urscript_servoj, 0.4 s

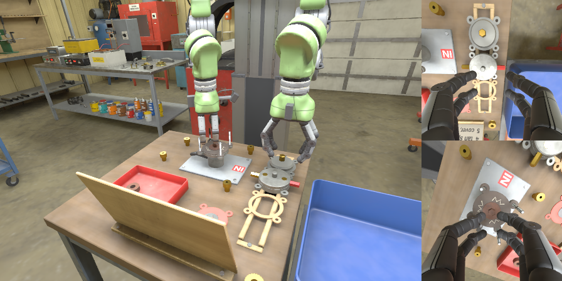R joints -29 -10 44 80 118 151 116, 420 -11 924, -1 0 -100, 86 50 0, 19, tips 19 -18 147, 18 17 146, -18 17 146, -18 -17 146. L joints 4 -18 54 79 114 155 20, 451 224 946, 0 0 -100, 0 100 0, 52, tips 19 33 147, 18 -35 147, -18 -35 147, -18 34 147. Torso joints 787. Base. Camera 975 296 1251, -78 -42 -47, -45 89 -5
servoj([-0.5013, -0.1777, 0.7597, 1.4033, 2.0508, 2.6348, 2.0249]) # right
rq_move(217) # right
set_thumb([0.019, -0.018, 0.147]) # right
set_index([0.018, 0.017, 0.146]) # right
set_middle([-0.018, 0.017, 0.146]) # right
set_ring([-0.018, -0.017, 0.146]) # right
servoj([0.0721, -0.3069, 0.9454, 1.3783, 1.9950, 2.6996, 0.3529]) # left
rq_move(150) # left
set_thumb([0.019, 0.033, 0.147]) # left
set_index([0.018, -0.035, 0.147]) # left
set_middle([-0.018, -0.035, 0.147]) # left
set_ring([-0.018, 0.034, 0.147]) # left
set_torso([0.787])
set_base([0.000, 0.000, 0.0000])

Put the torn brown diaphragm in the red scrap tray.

servoj([-0.5010, -0.1584, 0.6823, 1.4267, 2.1237, 2.5461, 2.0964]) # right
set_ring([-0.018, -0.018, 0.146]) # right
servoj([0.0721, -0.3073, 0.9466, 1.3775, 1.9945, 2.7005, 0.3522]) # left
rq_move(213) # left
set_thumb([0.019, 0.019, 0.146]) # left
set_index([0.018, -0.018, 0.145]) # left
set_middle([-0.018, -0.018, 0.145]) # left
set_ring([-0.018, 0.018, 0.145]) # left
set_base([0.000, 0.000, 0.0001])
